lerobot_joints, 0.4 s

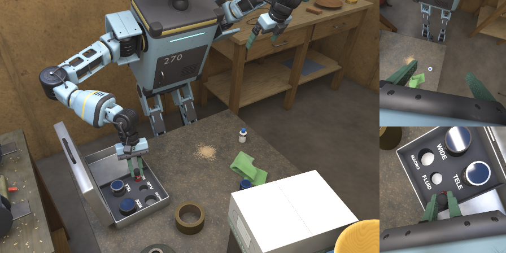R joints 89 74 -81 112 62 -67 55, 487 -415 69, 33 -7 -94, -20 -98 0, 21. L joints 153 17 -114 65 -33 115 -132, 464 134 443, -42 -1 -91, -1 100 -1, 110. Torso joints 437. Base. Camera 1238 -627 930, -66 39 -65, 51 86 0
{"right_j1.pos": 89.4, "right_j2.pos": 74.3, "right_j3.pos": -81.4, "right_j4.pos": 112.1, "right_j5.pos": 62.4, "right_j6.pos": -67.3, "right_j7.pos": 54.9, "right_grip.pos": 19, "left_j1.pos": 153.1, "left_j2.pos": 16.8, "left_j3.pos": -114.0, "left_j4.pos": 64.7, "left_j5.pos": -32.8, "left_j6.pos": 115.0, "left_j7.pos": -131.6, "left_grip.pos": 100, "t1.pos": 437.2, "forward.pos": 0.0, "left.pos": 0.0, "turn_left.pos": 0.0}

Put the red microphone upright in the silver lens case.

{"right_j1.pos": 88.4, "right_j2.pos": 73.9, "right_j3.pos": -81.7, "right_j4.pos": 111.6, "right_j5.pos": 61.4, "right_j6.pos": -66.1, "right_j7.pos": 55.3, "right_grip.pos": 16, "left_j1.pos": 153.1, "left_j2.pos": 16.8, "left_j3.pos": -114.0, "left_j4.pos": 64.8, "left_j5.pos": -32.8, "left_j6.pos": 115.0, "left_j7.pos": -131.6, "left_grip.pos": 100, "t1.pos": 437.2, "forward.pos": 0.0, "left.pos": 0.1, "turn_left.pos": 0.0}
